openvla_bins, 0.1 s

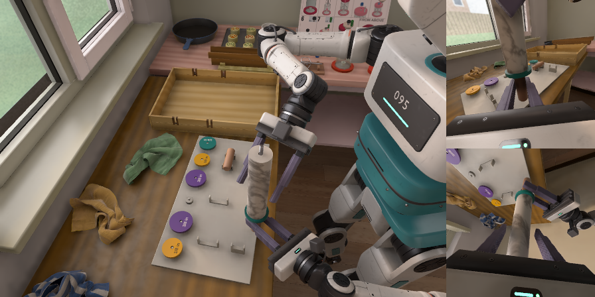R 81 92 698, -45 89 7, 79 43 -44, 80. L 87 190 810, -59 -43 68, 80 -46 40, 27. Base. Camera 808, -3 -69 -73

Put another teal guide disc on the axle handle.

130 124 132 128 130 128 159 128 128 128 128 128 128 28 128 128 128
